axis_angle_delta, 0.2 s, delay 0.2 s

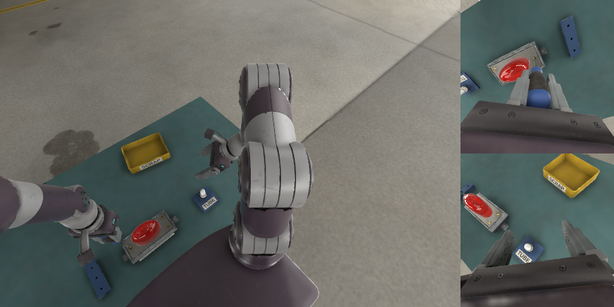R 385 -257 179, 51 52 -68, 72 -69 1, 85. L 352 90 195, -1 4 -100, 58 82 3, 30. Base. Camera -4 -49 854, 43 -38 -82, -66 -75 0

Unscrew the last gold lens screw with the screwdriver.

right position: 0.0 0.0 0.0
left position: 0.2 0.0 0.0; rotation: 0.00 0.01 -1.00 53.4; gripper: 2.1
base: 0.0 0.0 0.0
